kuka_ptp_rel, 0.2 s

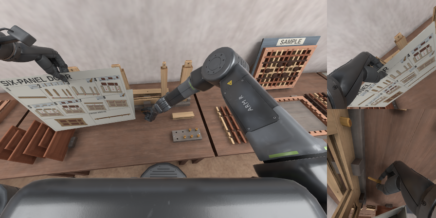R joints 94 -6 -147 81 -133 -1 74, 463 133 77, 36 88 -31, -23 -24 -94, 4, tips 15 33 125, 16 58 126, 7 45 63, -10 42 56, -22 42 51. L joints 80 83 -52 121 81 -85 37, 394 372 410, 0 0 -100, -100 -2 0, 0, tips 16 -41 125, 22 -54 125, 5 -52 125, -12 -50 121, -28 -51 109. Torso joints 393. Base. Head 0 55. Camera 63 2 676, 57 0 -82, 0 -100 0

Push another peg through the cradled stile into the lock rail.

R: PTP_REL {A1 0.32, A2 -3.42, A3 -0.27, A4 -1.78, A5 3.86, A6 2.86, A7 -3.87}
R: GRIP(0.0)
L: PTP_REL {A1 0.17, A2 -0.06, A3 0.12, A4 -0.15, A5 0.15, A6 -0.22, A7 -0.12}
L: GRIP(0.2)
SET_torso({t1 -1.6})
